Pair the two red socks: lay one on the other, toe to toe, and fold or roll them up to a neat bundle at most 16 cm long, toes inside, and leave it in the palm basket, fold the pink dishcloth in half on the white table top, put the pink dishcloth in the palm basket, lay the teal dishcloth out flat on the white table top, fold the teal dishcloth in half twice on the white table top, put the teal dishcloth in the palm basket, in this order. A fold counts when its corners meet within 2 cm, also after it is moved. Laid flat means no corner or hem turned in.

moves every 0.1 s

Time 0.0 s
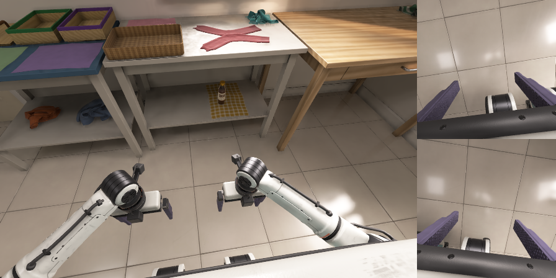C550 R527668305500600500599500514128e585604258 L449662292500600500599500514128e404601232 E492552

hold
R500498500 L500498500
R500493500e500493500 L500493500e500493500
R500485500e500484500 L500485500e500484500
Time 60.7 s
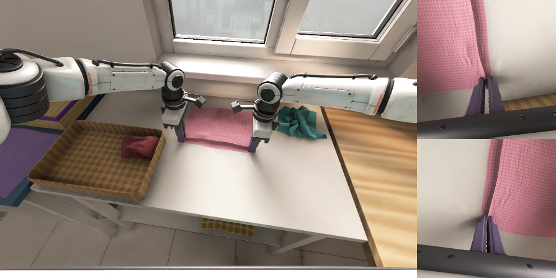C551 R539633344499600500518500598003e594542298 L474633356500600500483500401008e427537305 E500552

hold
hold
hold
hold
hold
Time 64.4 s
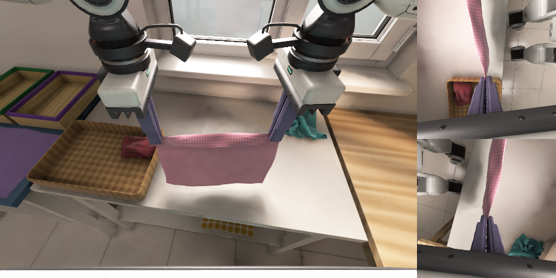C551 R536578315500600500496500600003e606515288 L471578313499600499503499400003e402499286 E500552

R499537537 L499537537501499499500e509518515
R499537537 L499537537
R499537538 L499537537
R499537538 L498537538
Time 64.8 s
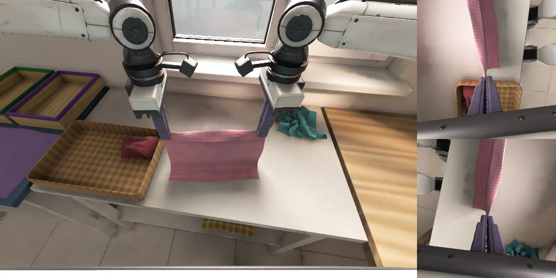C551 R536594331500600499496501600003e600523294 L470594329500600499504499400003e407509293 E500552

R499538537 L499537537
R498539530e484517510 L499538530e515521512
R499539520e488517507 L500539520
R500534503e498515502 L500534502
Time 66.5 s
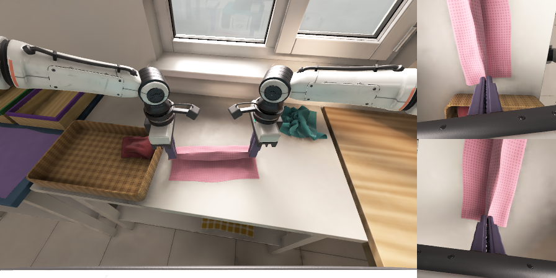C551 R536623331500600500497500600003e599536296 L470623329500600500503500400003e410522298 E500552

R502520470 L501520471e499503500
R501520481499500500500 L501520482499500500500
R501517495498500500500 L501516495498500500500
R500513502498500500500e495503503 L500513503498500500500
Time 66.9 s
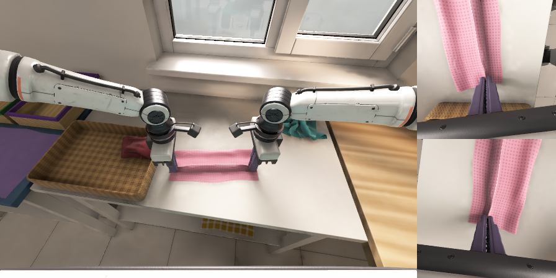C551 R536631324500600499497501600003e601540294 L470631323500600498503498400003e410525299 E500552

R500510504498500500513 L499510504498500500513
R500505502 L499505502
R500503499500500500527 L500503499500500500528
R500503496 L500503497
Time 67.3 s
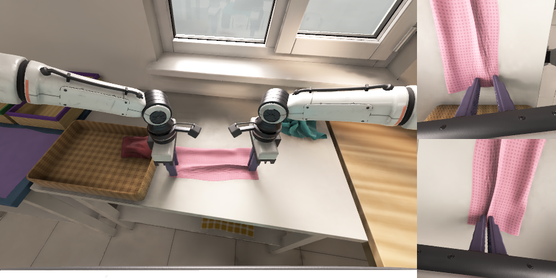C551 R536632325500600498497502600016e600540295 L470632323500600498503498400030e411527300 E500552

R500503494500500500539 L499503496500500500515
R501503495 L499503494
R501503495 L499504494
R501503493 L499503493
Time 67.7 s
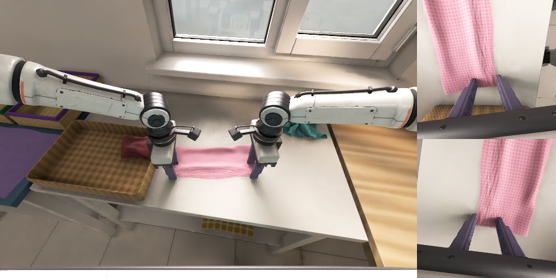C551 R536632323500600499497501600045e601540295 L471632321500600499503499400045e410526299 E500552

R501503493 L499503492
R501503493 L500503493
R501503494 L500503493
R501503494 L499503493
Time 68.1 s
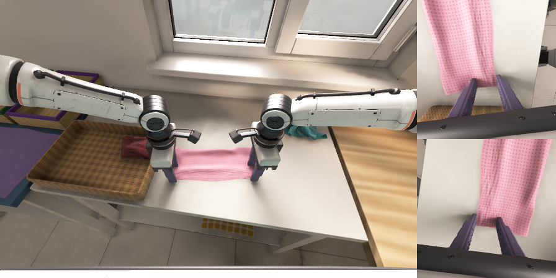C551 R536632321500600499497501600045e602540294 L471632319500600499503499400045e410526299 E500552

R501501494499500500507 L499501494499500500507
R501490495 L499490496500500500500
R500478497501500500500 L499478497501500500500
R499471499 L500471499e495481495
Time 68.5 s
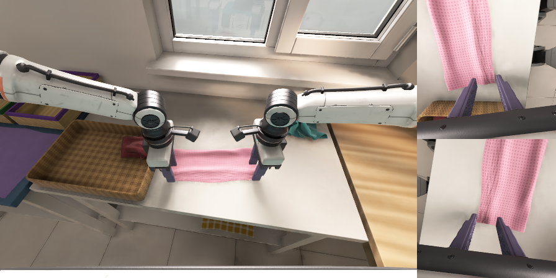C551 R536626319500600500497500600052e603538293 L470626317501600500503500400048e408523298 E500552

R501474499 L500474499e498482496
R500485500 L500485500e500490498
Le501498500
R500500500 L500500500
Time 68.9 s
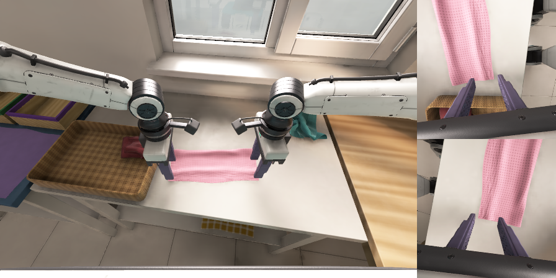C551 R537621319500600500497500600052e604535292 L470621317500600499503499400052e407519296 E500552

hold
hold
hold
R499501504500500503500 L500501504
R498501509500500506497 L501501510500500500496
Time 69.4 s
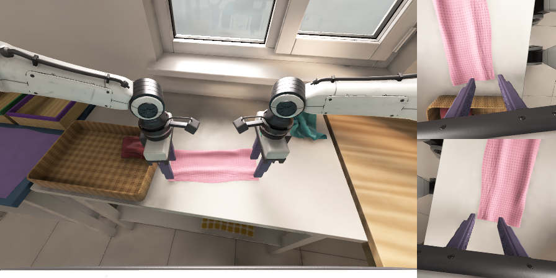C551 R536621320497600500497500600052e605535292 L471621319500600499503499400052e407519297 E500552

R498501517499500511500 L503502517
R497502523499500515500 L503504522499501500500
R498503526499500517500 L504505525
R497503528499500518500 L504505527499500500500
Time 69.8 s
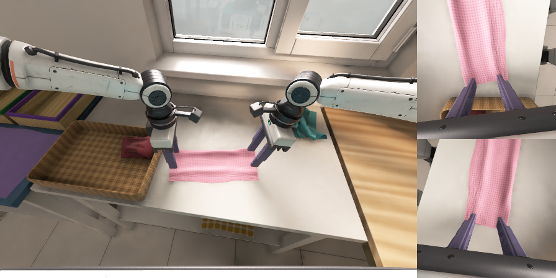C551 R535622330475597497497502600049e610539288 L472623328500600498502498400048e411522299 E500552

R497505527499500518500 L503507526
R498509525499500516500 L503510524500500500500
R498515518500500512500 L502516518500500500500
R498519511500500508500 L502520511e510512504
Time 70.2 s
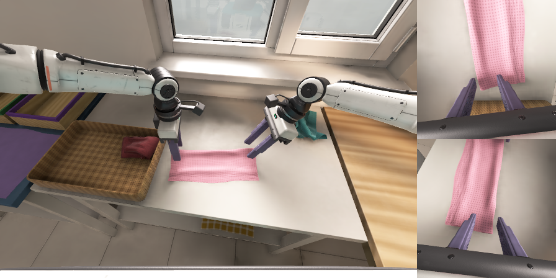C551 R534626339456590496496503600049e611547286 L473627337500600496502496400048e416528301 E500552

R499519505 L501519505e508509503
R500515501501500501487e498504501 L500515501500500500487
R500510499 L499510499
R500505499500501499476 L500506498501500500477
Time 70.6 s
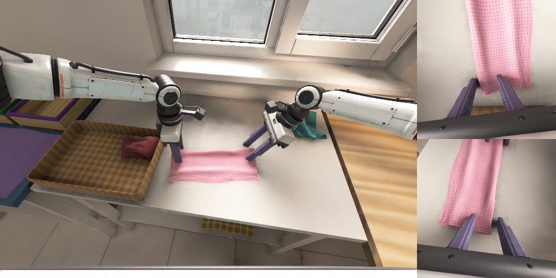C551 R534632341452588496496503600044e609550287 L473633339500600497502497400048e419531303 E500552

R500506498
R501506498500500499482 L500506498500500500470
L499506499
R502506497500500499491 L499506498500500500491
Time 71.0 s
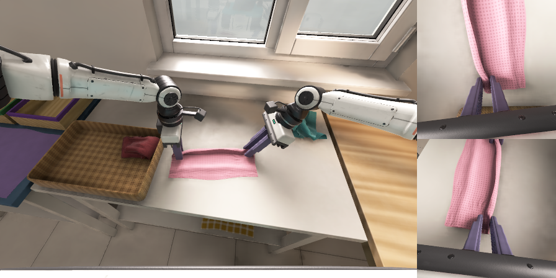C551 R534632340453588496497503600018e610550287 L473633338500600497502497400017e418531303 E500552

R502506496 L499506498
R502506495499499499495 L498506498500500500494
R502506495499499499495 L498506498500500500494
R502507496 L498507498500500500495
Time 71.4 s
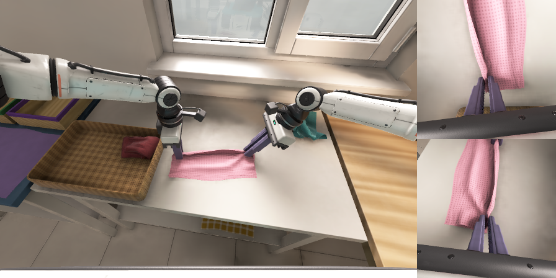C551 R534631340452588497496502600009e610550286 L474633337500600497502497400010e418531302 E500552

R502507495 L498506497500500500495
L498506496500500501495
R502506495
R502506494 L498506495
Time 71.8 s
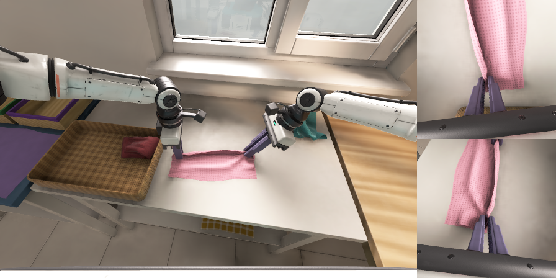C551 R534631339452588497496502600009e611550286 L474633337500600498502498400010e418530302 E500552

hold
L498506496
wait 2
R502505497 L498505497
R502504497 L499504498
R501502498 L499502499
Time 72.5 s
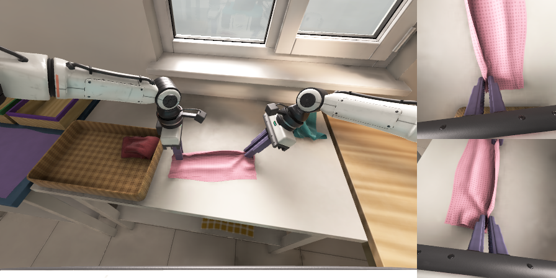C551 R534631338452588496496502600008e611550285 L474633336500600498502498400010e418530302 E500552

R500499499 L499499499499500500500
R500493499 L499493498
R499485497 L499486496
R498472492501500500500 L499473491501499500500
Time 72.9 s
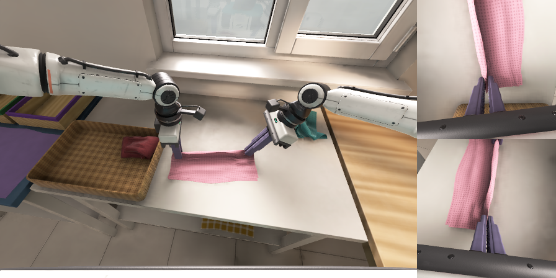C551 R533626337453588496496502600003e612548285 L473628335500600497502497400009e416528301 E500552

R496463486502500500500 L497462487502499500500e486472492
R491458483502501500500 L490457485e481469488
R483458482 L483458486501501501500e477473485
R473461484500502500500 L474462488500502500500e471479481
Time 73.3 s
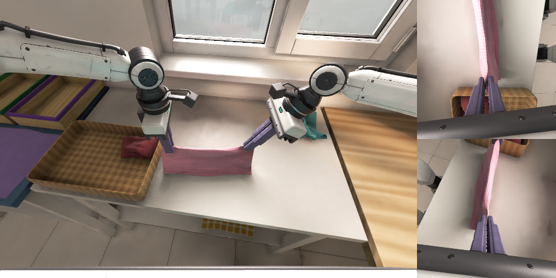C551 R528608330453588499498500600003e616540282 L468609329500600501502501400009e408516296 E500552

R464465485500503500500 L465466490499503500500e467483477
R460468485499503500500 L460468492499503500500e466487474
R458470485499503500500 L459469493499503501500
R457473486500504500500e477483519 L457473493500504501500
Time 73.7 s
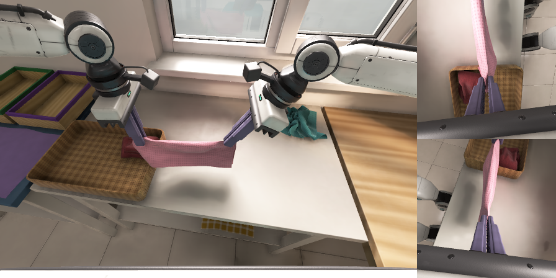C551 R510594323454589501503500600003e610534288 L451595325500600500497500400009e392510284 E500552

R455478486500503500500e473482520 L455479492500503500500
R452487486500503501500 L452487492499503500500
R450494487 L450494492499503501500e473507469
R448497488500502501500 L449498493
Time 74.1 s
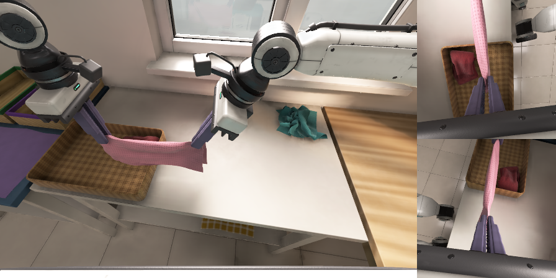C551 R488589317453588504507500600003e596528297 L429590321501600500492500400009e378512270 E500552

R447500487500503500500 L448500492500502501500
R447500487 L447501492500502501500
R448500488500502500500e451494512 L448501492500502501500
R448500488500502501500e451493508 L448500492500502501500
